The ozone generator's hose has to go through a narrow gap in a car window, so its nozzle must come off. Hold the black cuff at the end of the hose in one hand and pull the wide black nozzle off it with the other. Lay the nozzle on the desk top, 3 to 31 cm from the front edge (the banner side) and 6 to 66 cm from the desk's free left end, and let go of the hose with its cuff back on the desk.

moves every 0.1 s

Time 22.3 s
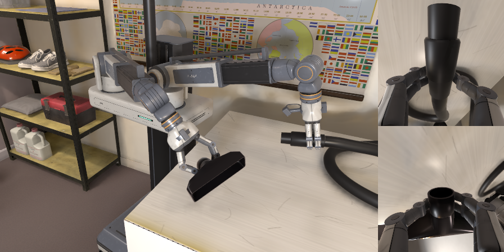C527 R512617418559576474578455544037t500474644i512527646m488527646e466573457 L603611447528596501533489594038t500527644i512472646m488471647e567558462

R494504507498494512500 L524498507501519496500
R495505508498493512500 L523499506501519496500
R495506507497493513500 L523499506501519496500
R495507507497493513500 L523501506501520496500
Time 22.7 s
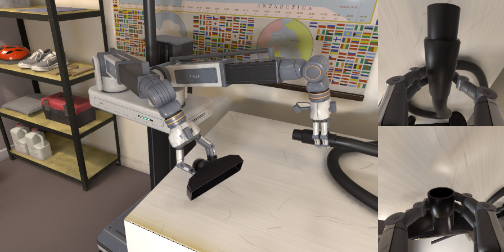C527 R510620421546585476580471553037t500474644i512527646m488527646e471571459 L613611449532595495556485581038t500527644i512472646m488471647e574559467

R495508506498494512500 L522503506501519496500
R496511506498494510500 L518506505502518496500
R497513504498495508500 L514509504502517497500
R498515503499496507500 L508515503501515497500
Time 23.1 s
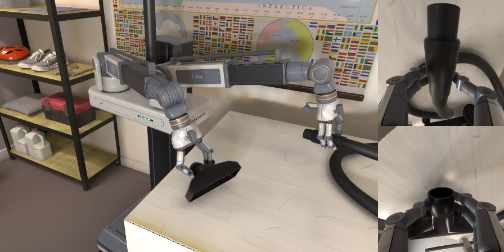C527 R508625423535591477578485560037t500474644i512527646m488527646e475572460 L622614451534593489574480564038t500527644i512472646m488471647e580562471

R499516502499497505500 L504519502500512497500
R500513501499498504500 L500517501500509498500
R500508500 L499512501500506499500
R499504500 L498506501500504499500
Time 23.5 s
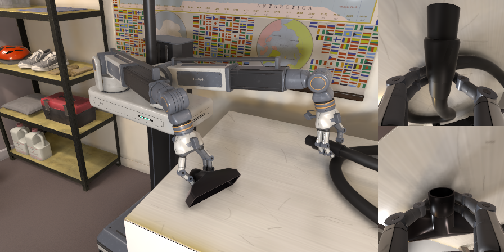C527 R508631424530593477577491563037t500474644i512528646m488527646e478576460 L623622451535592485581478554038t500527644i512472646m488471647e580569474

R499502500500500500500
hold
hold
Rt500520493i500483495m500483496 Lt500479493i500517496m500518496
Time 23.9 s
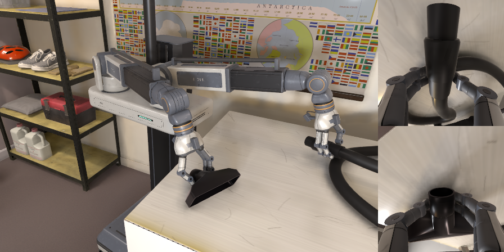C527 R508631424530592476577491563037t500474644i512528646m488528646e478576460 L623622451535592485582477553038t500527644i512472646m488471647e580569474

Rt500501500i500499500m500499500 Lt500499500i500501500m500501500
Rt500499500i500501500m500501500 L499499500500501499500t500501500i500499500m500499500
Rt500498500i500502500m500502500 Lt500503500i500498500m500498500
Rt500497500i500503500m500503500 Lt500504500i500496500m500496500
